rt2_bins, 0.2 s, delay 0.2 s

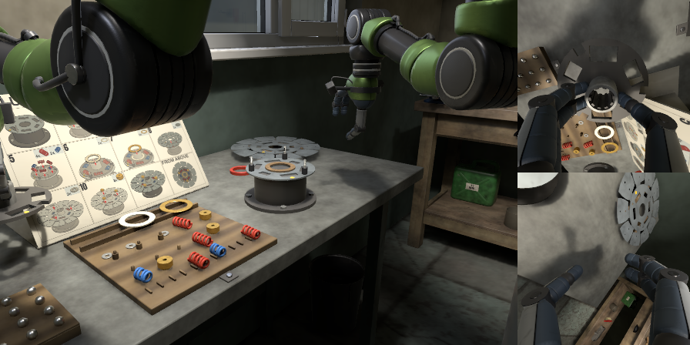R 408 -434 149, 52 -33 -79, 66 -43 61, 60, tips 0 -39 145, 12 38 146, -12 38 146. L 626 273 127, 0 0 -100, 94 -35 0, 37, tips 0 26 145, 12 -28 146, -12 -28 147. Base. Camera -90 426 347, 64 -70 -32, -74 -68 -1

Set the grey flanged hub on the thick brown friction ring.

0 128 128 128 128 128 128 133 128 128 128 128 128 128 128 128 128 115 93 131 128 127 112 210 128 128 128 128 128 128 128 128 128 128 128 128
